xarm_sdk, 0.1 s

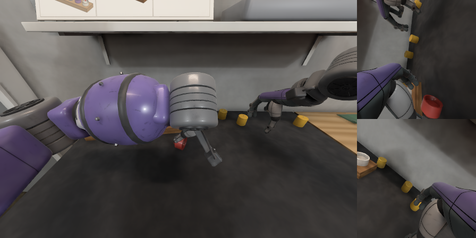R 552 -275 96, 8 0 -100, 99 8 8, 65, tips 15 6 124, 24 87 125, 7 86 125, -10 41 66. L 512 -27 75, 36 40 -84, -69 72 4, 71, tips 15 -4 124, 23 -90 125, 6 -90 125, -10 -41 66. Base. Head 0 35. Camera 223 0 335, 82 0 -57, 0 -100 0
right.set_servo_cartesian([552.3, -274.9, 96.1, 175.2, 0.3, 94.5])
right.set_gripper_position(577)
right.move_thumb(14.7, 6.4, 124.1)
right.move_index(24.0, 86.7, 125.2)
right.move_middle(6.5, 86.5, 125.0)
right.move_ring(-9.9, 40.5, 65.7)
left.set_servo_cartesian([511.6, -26.7, 75.4, 177.2, 32.4, -137.4])
left.set_gripper_position(629)
left.move_thumb(14.7, -3.6, 124.1)
left.move_index(23.4, -89.6, 125.2)
left.move_middle(6.2, -89.5, 125.2)
left.move_ring(-9.8, -40.6, 65.6)
base.move(0.0, 0.0, 0.0)
head.move(0.1, 35.0)

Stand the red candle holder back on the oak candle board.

right.set_gripper_position(576)
right.move_thumb(14.5, 6.6, 124.1)
right.move_index(23.9, 86.0, 125.3)
right.move_middle(6.0, 86.5, 125.0)
right.move_ring(-9.9, 40.5, 65.8)
left.set_servo_cartesian([510.4, -28.3, 73.4, 177.5, 36.2, -129.8])
left.move_thumb(14.6, -3.3, 124.2)
left.move_index(23.4, -90.3, 125.2)
left.move_middle(6.1, -89.7, 125.2)
left.move_ring(-9.9, -40.5, 65.7)
base.move(0.0, -0.2, 0.0)
